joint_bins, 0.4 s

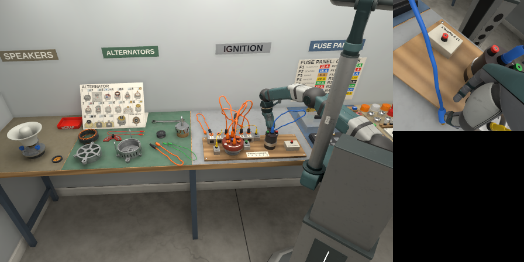R joints -66 73 46 78 -154, 339 553 922, 36 15 -92, -67 -65 -37, 11, tips 15 28 124, 15 66 126, 7 44 74. Torso joints 745. Base. Camera -979 8 1895, 61 53 -58, 65 -76 -2

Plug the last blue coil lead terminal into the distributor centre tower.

129 131 122 131 127 30 128 128 128 128 128 128 128 128 128 128 128 128 128
